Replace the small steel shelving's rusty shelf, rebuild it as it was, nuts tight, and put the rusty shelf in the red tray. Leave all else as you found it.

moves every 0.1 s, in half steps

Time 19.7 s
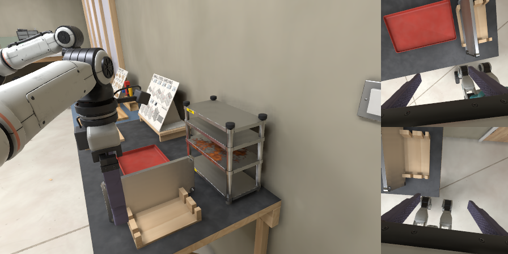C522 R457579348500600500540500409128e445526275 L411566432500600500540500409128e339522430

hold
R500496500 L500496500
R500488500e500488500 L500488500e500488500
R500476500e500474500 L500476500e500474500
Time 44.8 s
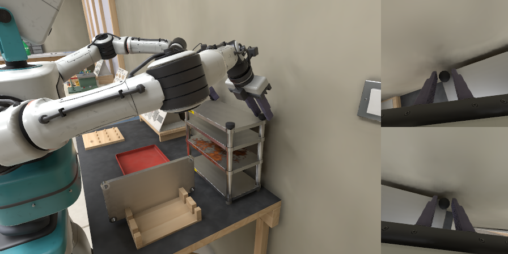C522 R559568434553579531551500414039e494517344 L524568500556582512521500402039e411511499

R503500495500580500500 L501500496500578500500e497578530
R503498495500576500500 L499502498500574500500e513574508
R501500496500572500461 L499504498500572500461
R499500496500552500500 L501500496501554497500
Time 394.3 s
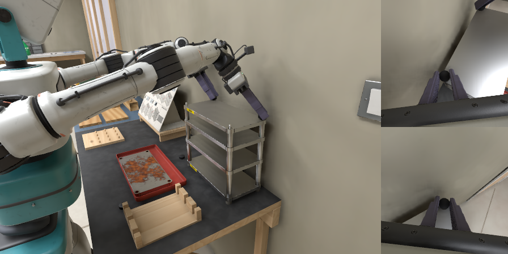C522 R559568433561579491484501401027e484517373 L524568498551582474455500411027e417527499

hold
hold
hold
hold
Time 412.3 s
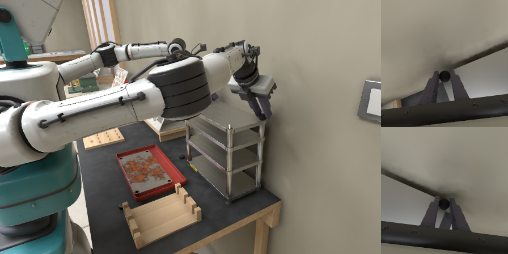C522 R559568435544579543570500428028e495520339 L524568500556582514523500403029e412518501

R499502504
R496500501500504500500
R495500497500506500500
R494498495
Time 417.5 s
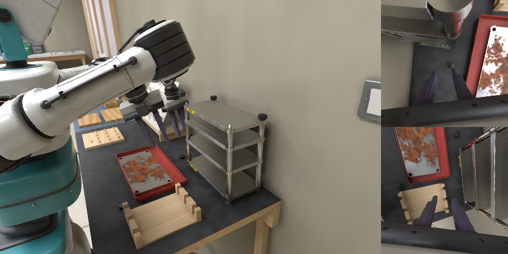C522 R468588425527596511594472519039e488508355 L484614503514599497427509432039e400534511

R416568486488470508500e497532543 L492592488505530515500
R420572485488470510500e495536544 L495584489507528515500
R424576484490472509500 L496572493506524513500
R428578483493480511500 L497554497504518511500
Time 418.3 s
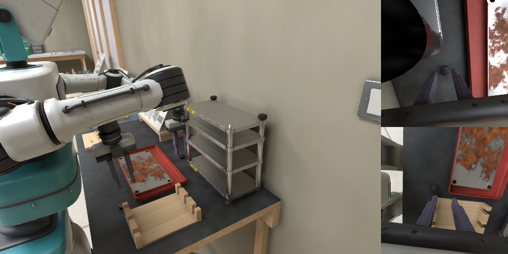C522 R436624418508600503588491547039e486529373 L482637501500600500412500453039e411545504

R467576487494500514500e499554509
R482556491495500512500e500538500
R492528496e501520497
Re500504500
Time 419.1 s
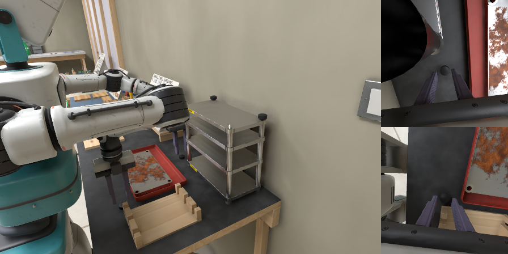C522 R431636416500600500588500547039e485538375 L482636501500600500412500453039e411545504

hold
R499502498
hold
R500500500
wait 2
R500510500 L499510498
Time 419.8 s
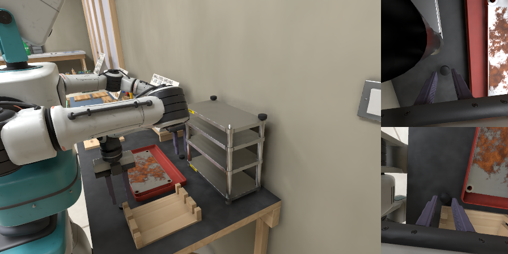C522 R431636416500600500588500547039e485538375 L482637501500600500412500453039e411545504

R502522499 L499522496
R500530500501500502500 L499532498e504510492
R501534502 L500536500e510512491
R501528502 L501526502
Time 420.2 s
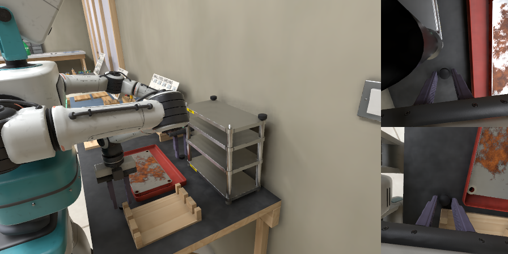C522 R431642416499600500588501547039e485542375 L482643500500600500412500453039e412547502

R500514500 L500514500
L500502500
hold
hold
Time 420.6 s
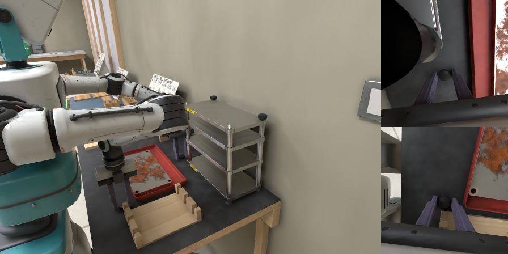C522 R431644416499600500588501547039e484543375 L482644500500600500412500453039e413548502

R502500499500500500461 L500500500500500500461
hold
R500502500
hold
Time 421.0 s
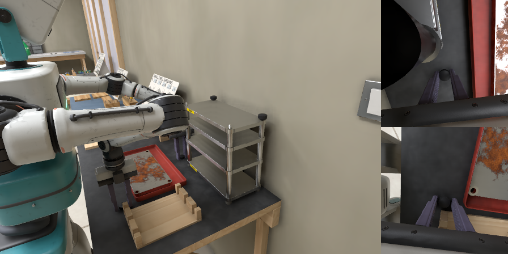C522 R431645416499600500588501547031e485543375 L482644500500600500412500453028e413548502

L500502500
hold
hold
hold
R500488500 L500490500
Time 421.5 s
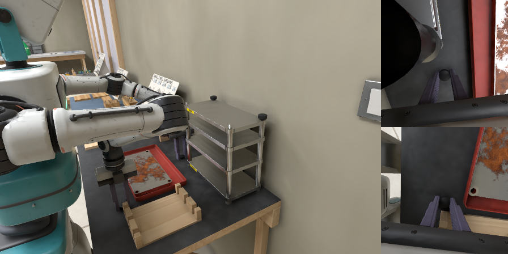C522 R431644416499600500588501547028e484543375 L482644500500600500412500453028e413549502

R501472502 L501474502
R504444513 L502442514
R508420525 L503418524
R518410530500496500500 L503402529
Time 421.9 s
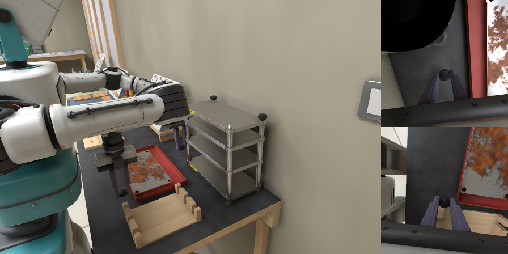C522 R433630420500600500588500548028e485536374 L483630504500600500412500453028e411543505

R531408532500492500500 L504398526500494500500
R543410531500478500500 L507396523500464500500
R553412528500462500500 L508394519501432502500e505446496
R563416522499456498500 L508396512501412502500e506442492
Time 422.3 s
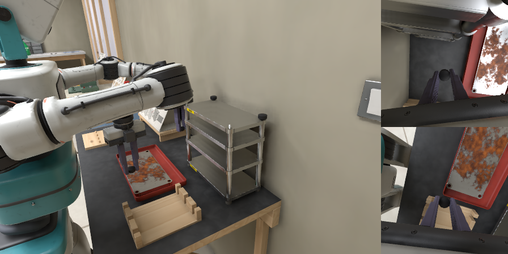C522 R443610427499600500576500565028e487525369 L484606509500600500434500425028e409533506

R568420517499456498500 L508400506500404500500e508450491
R573426511500456500500 L508410500500402500500e507454487
R578428507500456500500 L511414495500402500500
R582432502500456500500 L508424487498402501500
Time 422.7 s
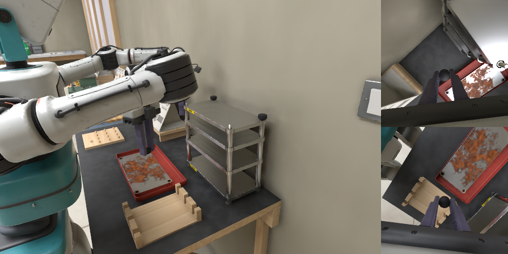C522 R460593428499600500550500586028e490519361 L486586508500600500504500400028e410522503

R586436500499458498500e506476467 L509430481498402501500
R589440497499458498500 L510438478500402500500
R590442493499458498500 L511444474500402500500
R591446490500458500500 L511450469500402500500e514468477
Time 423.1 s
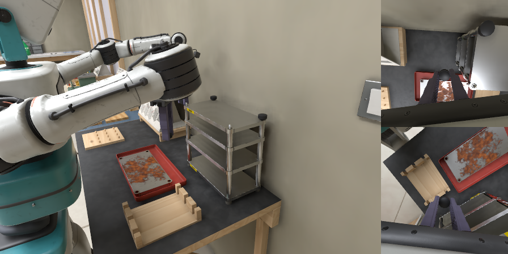C522 R479580427499600500520500598028e491516354 L488573503500600500571500430028e413515500

R593448490500458500500 L510456465500402500500e514468477
R595452487501458497500 L509464462498402501500e511474480
R596456485501456497500 L509470462498402501500e511478480
R597460482499456498500 L508476460500402500500e509478481
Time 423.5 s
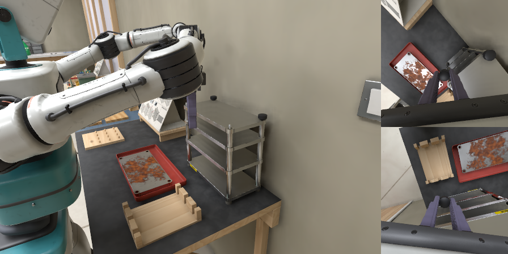C522 R500569424499600500487500599028e492514350 L490565494500600500600500498028e416509495

R598464480499456498500 L508484458500402500500
R598470480501452497500 L508490460499402498500
R596478479501448497500 L507496462499402498500
R582496481499446498500 L505504469498402501500e505488488
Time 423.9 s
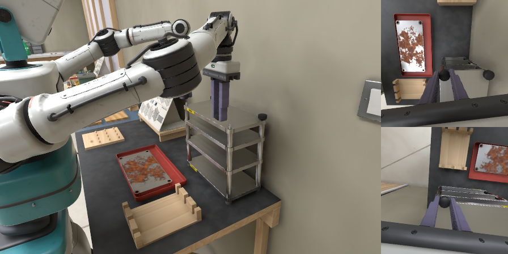C522 R522563419499600500452499588028e491514352 L492563485500600500575500567028e417506492

R561510487499448498500 L504510478498410501500
R534512494499468498500 L503508489500444500500
R510504499 L501504496500480500500
L500500500
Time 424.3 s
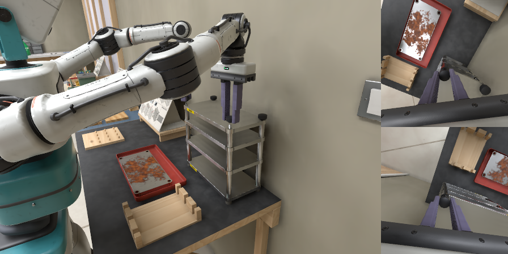C522 R528565417500600500436500577028e491515355 L492565483500600500547500588028e418505490

hold
hold
hold
R497506499 L499506503
R497514499 L499512503
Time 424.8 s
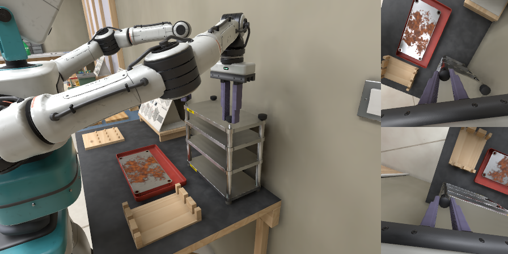C522 R528565417500600500436500577028e491515354 L492565483500600500548500588028e418505490

R497516499 L499516503
R498514501 L500514500
R500516500 L500514500
R500518500500506500500 L500516500500508500500
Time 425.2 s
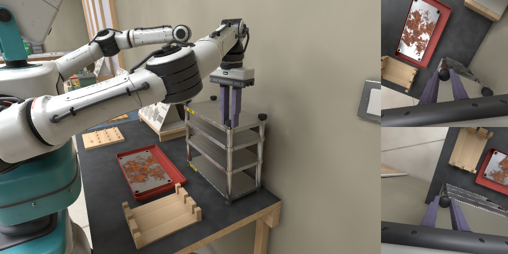C522 R527569417500600500436500577028e492517353 L492569484500600500548500588028e417506491

R500510500500544500500e499494496 L500510500500544500500
R500506500500584500500 L500506500500584500500
R500506500501602502500 L501506502500604500500e501508504
R500506500501606502500 L501506502501608502500
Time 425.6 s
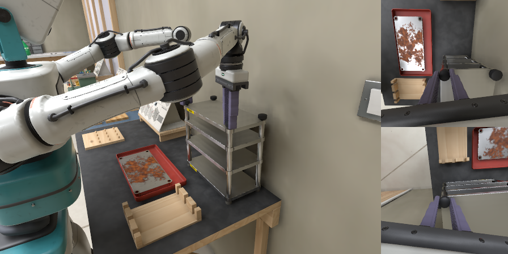C522 R527569417500600500483500599028e492516352 L492569484500600500586500551028e417508492

R500506500500606500500 L500506500501608502500
R500506500500606500500e499496498 L500506500500608500500e500510506
R502506499500608500500 L500506500500608500500
R502506499500608500500 L501506502501608502500
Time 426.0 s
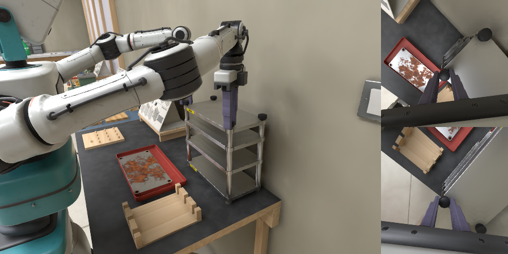C522 R527569417500600500560500580028e492516352 L492569483501600500596499472028e418510493

R502506499498606501500e498496501 L501506502501608502500e501508502
R502506499498606501500 L500506500500608500500
R500506500500608500500 L500506500500608500500
R500506500500608500500e499494498 L501506502501608502500e502508499
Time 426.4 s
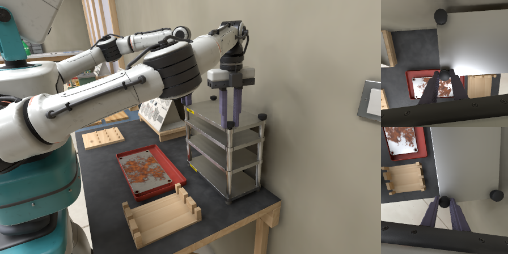C522 R527569417500600500599500512028e492515352 L492569483501600500545500411028e418512494

R502506499498606501500 L501506502501608502500
R502506499498606501500 L500506500500608500500
R502506499498606501500e497494499 L501506502500608500500e499506504
R499506498498606501500 L501506502501608502500
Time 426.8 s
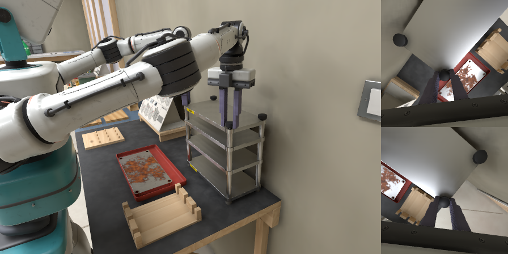C522 R527569417500600500577500437028e491513352 L492569484500600500466500406028e418513494

R499506498498606501500 L500506500503608501500
R502506499498608501500e496494501 L498506501500608500500
R502506499499608503500 L499506503500608500500
R499506498498606501500 L501506502500608500500e500502500
